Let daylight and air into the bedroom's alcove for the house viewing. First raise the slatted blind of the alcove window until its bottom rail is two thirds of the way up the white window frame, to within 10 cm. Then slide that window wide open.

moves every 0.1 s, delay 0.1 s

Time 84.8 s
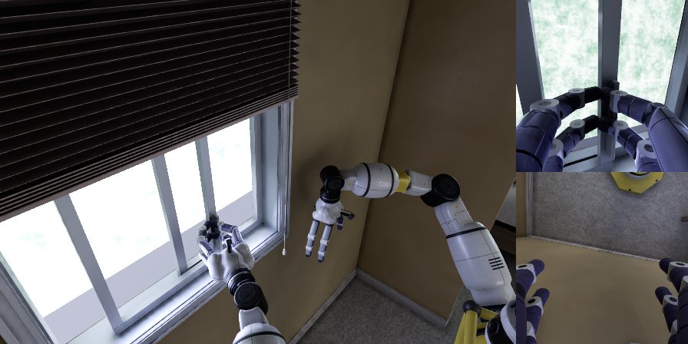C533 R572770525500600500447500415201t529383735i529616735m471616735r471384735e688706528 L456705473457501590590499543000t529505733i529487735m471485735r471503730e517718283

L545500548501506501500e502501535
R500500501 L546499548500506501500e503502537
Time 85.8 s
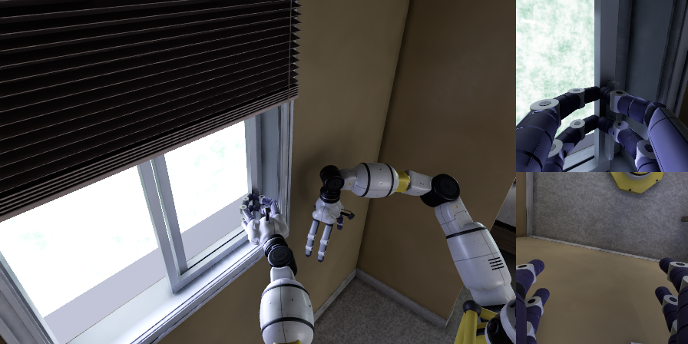C533 R572770525500600500447500415201t529383735i529616735m471616735r471384735e688706528 L493705512472501596596499528000t529505733i529487735m471485735r471503730e523716314

L505500504
R501500500
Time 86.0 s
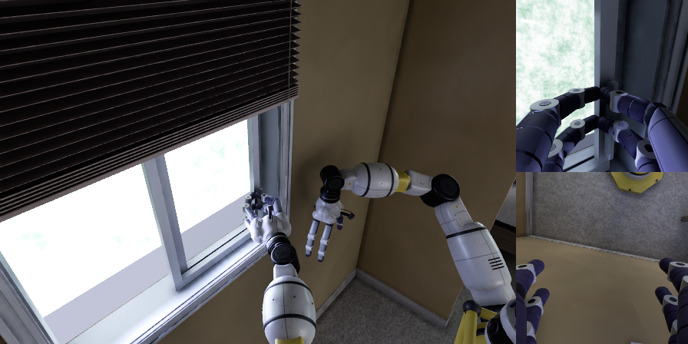C533 R572770525500600500447500415201t529383735i529616735m471616735r471384735e688706528 L495705514472501596596499528000t529505733i529487735m471485735r471503730e524717316

L504500500
L502500487500501501500
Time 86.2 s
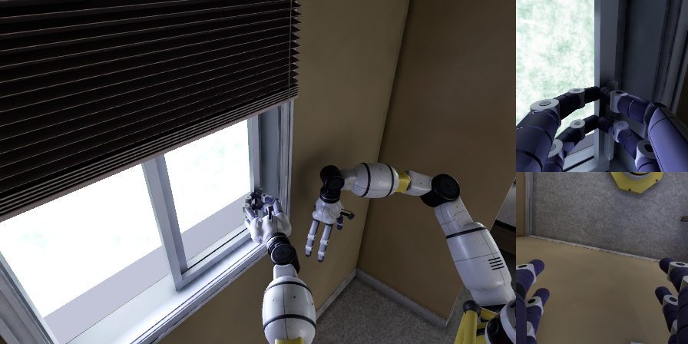C533 R572770525500600500447500415201t529383735i529616735m471616735r471384735e688706528 L495705514472500596596499528000t529505733i529487735m471485735r471503730e524717316

L500499472t500479489i500539480m500539480r500474486
L500499459500499501500t500508504i500509498m500510497r500503503e489500460
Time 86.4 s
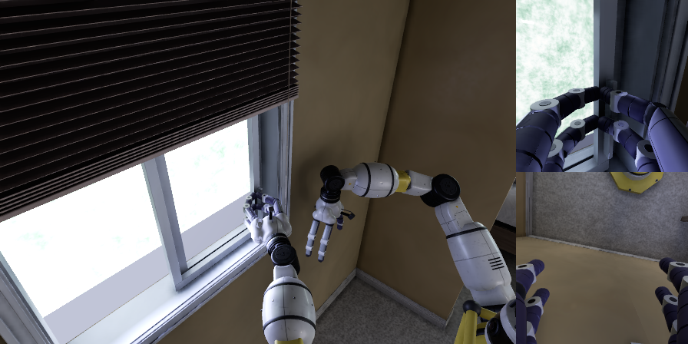C533 R573770525500600500447500415201t529383735i529616735m471616735r471384735e689706528 L496705512473500596596499527000t529506733i529488735m471486735r471503730e523717314

L503500453500499500500t500561512i500446510m500447509r500564514e490499455
R500500500 L508500452500498500500t500602503i500400501m500416504r500607505e492499454
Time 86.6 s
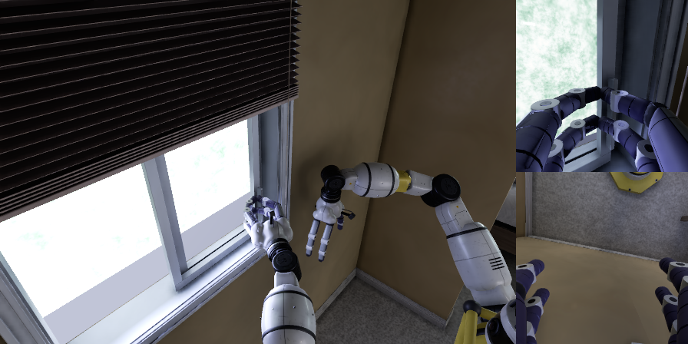C533 R573770525500600500447500415201t529383735i529616735m471616735r471384735e689706528 L496705504472500596596500528000t529508734i529488735m471485736r471504731e520718306

L509501452499497500500t500581497m500406496e495498455
R500500501 L512500452499497500500t500546490i500445489m500443490r500554490e498496455
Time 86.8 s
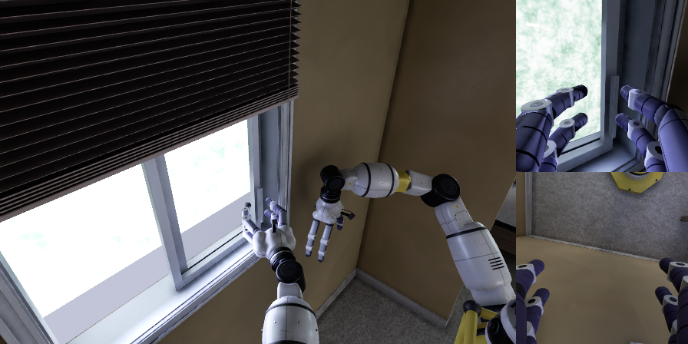C533 R572770525500600500447500415201t529383735i529616735m471616735r471384735e689706528 L497705494470499596596500530106t529569745i529438745m471440745r471563745e518719297

L512499451499497499500t500518494e500495455
L511500451499497499500t500511497e502495455
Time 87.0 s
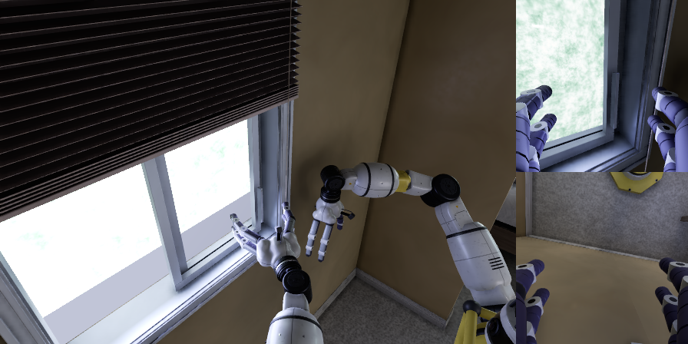C533 R573770525500600500447500415201t529383735i529616735m471616735r471384735e689707528 L500705484468499595595500532192t529608738i529391737m471390737r471609737e517719288

L510501452499497500500e503496455
L512500452499497500500e505496456
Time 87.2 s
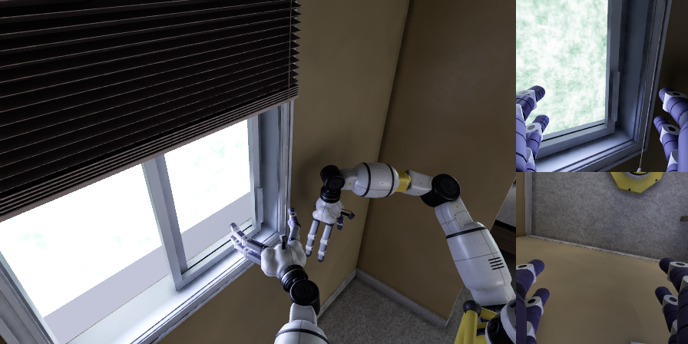C533 R572770525500600500447500415201t529383735i529616735m471616735r471384735e689706528 L502705474465499594594500535202t529617735i529384734m471384735r471616735e517719279

L511499454499497500500t500498500e506496459
L509500461499498499500e507496465
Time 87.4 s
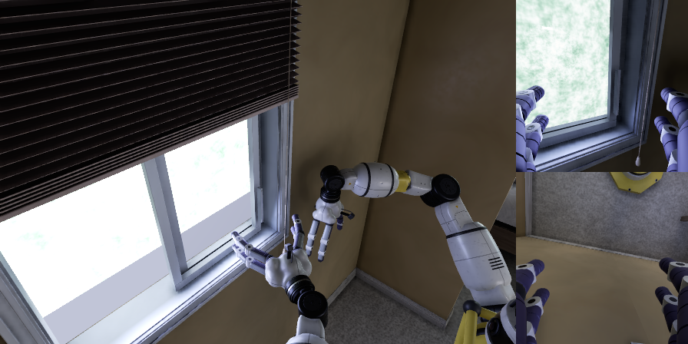C533 R572770525500600500447500415201t529383735i529616735m471616735r471384735e689706528 L504705464463499593593500537202t529619735i529383734m471383735r471616735e517719270

R500500500 L507500468499498499500e507497471
L504500482e505498483
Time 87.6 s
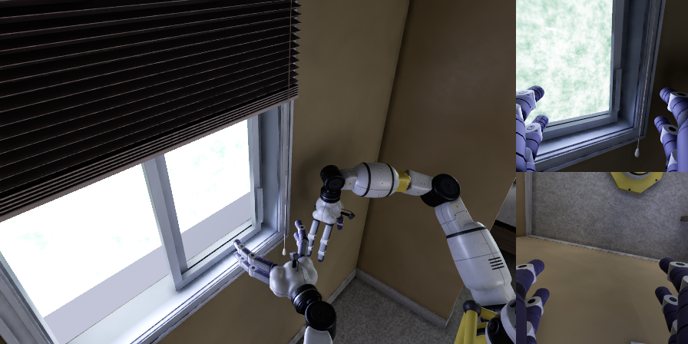C533 R572770525500600500447500415201t529383735i529616735m471616735r471384735e689706528 L506705455461499592592500539202t529617735i529383734m471383735r471616735e518719262

L501500494e503497494
hold
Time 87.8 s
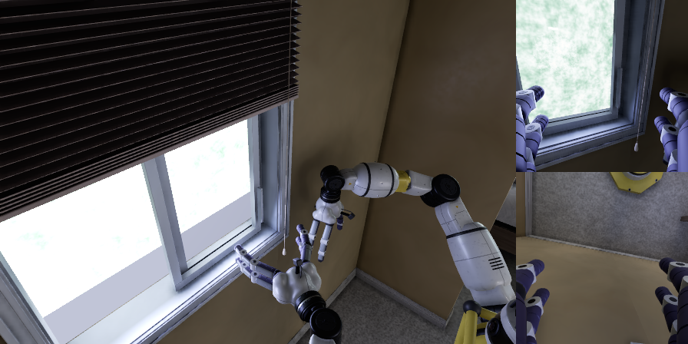C533 R572770525500600500447500415201t529383735i529616735m471616735r471384735e689707528 L508705451461500592592500539202t529617735i529383734m471383735r471616735e519719258

hold
hold
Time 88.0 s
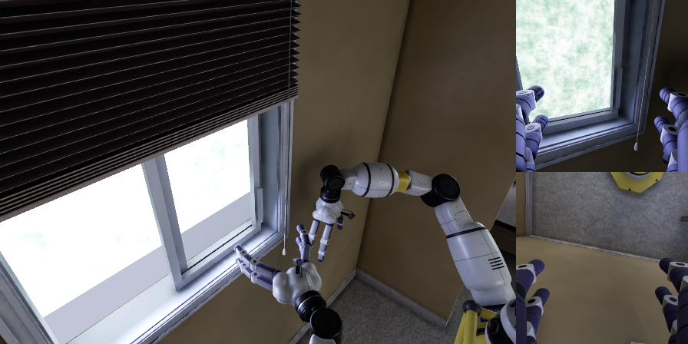C533 R572770525500600500447500415201t529383735i529616735m471616735r471384735e689706528 L508705451461500592592500539202t529617735i529383734m471383735r471616735e519718258

hold
hold
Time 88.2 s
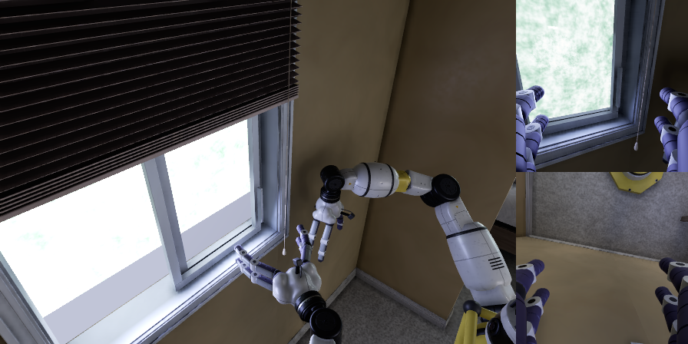C533 R572770525500600500447500415201t529383735i529616735m471616735r471384735e688706528 L507705451461500592592500539202t529617735i529383734m471383735r471616735e519718258

hold
hold
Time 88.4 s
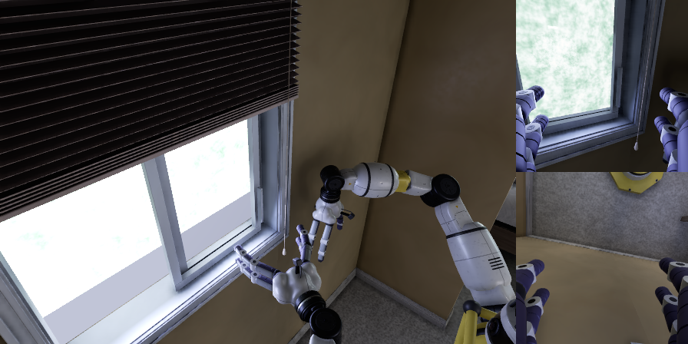C533 R572770525500600500447500415201t529383735i529616735m471616735r471384735e688706528 L507705451461500592592500539202t529617735i529383734m471383735r471616735e519718258

hold
hold
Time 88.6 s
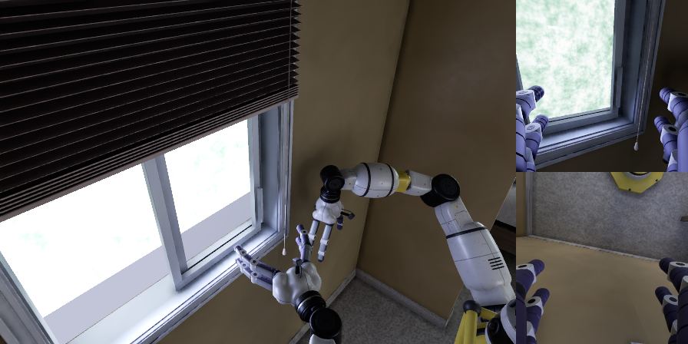C533 R572770525500600500447500415201t529383735i529616735m471616735r471384735e688706528 L507705451461500592592500539202t529617735i529383734m471383735r471616735e519718258

hold
hold
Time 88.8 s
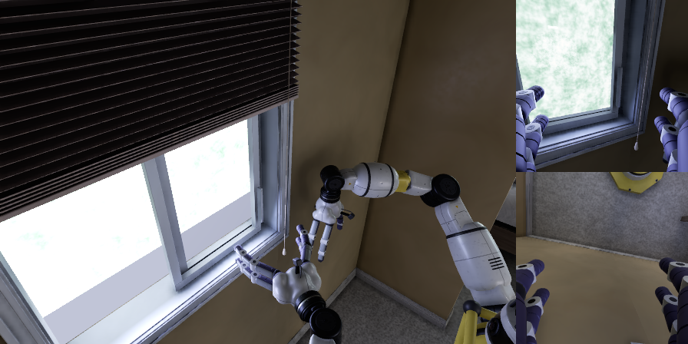C533 R572770525500600500447500415201t529383735i529616735m471616735r471384735e688706528 L507705451461500592592500539202t529617735i529383734m471383735r471616735e519718258

done
